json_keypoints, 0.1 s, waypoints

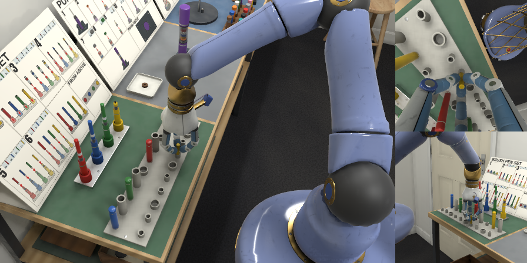R 438 -154 49, 0 0 -100, -50 86 0, 8, tips 0 -11 147, 11 6 147, -11 6 147. Base. Camera 257 420 801, 15 -64 -75, -95 -31 7
{"arm": {"points": [437.6, -154.1, 168.9, 445.0, -166.3, 48.9, 431.1, -142.4, 48.8], "thumb": [0.0, -10.9, 146.9], "index": [10.7, 6.2, 146.7], "middle": [-10.6, 6.4, 146.7]}, "base": [0.0, 0.0, 0.000]}

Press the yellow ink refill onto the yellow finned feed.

{"arm": {"points": [438.0, -154.3, 174.9, 443.0, -163.0, 54.9, 433.0, -145.7, 54.9], "thumb": [0.0, -7.2, 146.7], "index": [8.2, 5.0, 146.5], "middle": [-7.4, 4.3, 146.5]}}
